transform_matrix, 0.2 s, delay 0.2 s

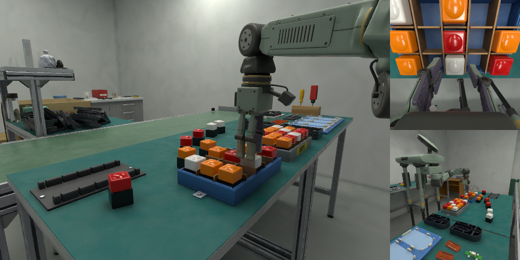R 488 220 85, 1 0 -100, 2 -100 0, 52. Base. Camera 246 697 241, 65 -73 -21, -74 -67 0
matrix: 1.000 0.019 0.010 0.488 0.019 -1.000 -0.002 0.220 0.010 0.002 -1.000 0.085; gripper: 0.052
base: 0.000 0.000 0.000

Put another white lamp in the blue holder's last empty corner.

matrix: 0.999 0.047 0.003 0.529 0.047 -0.999 -0.006 0.185 0.003 0.006 -1.000 0.131
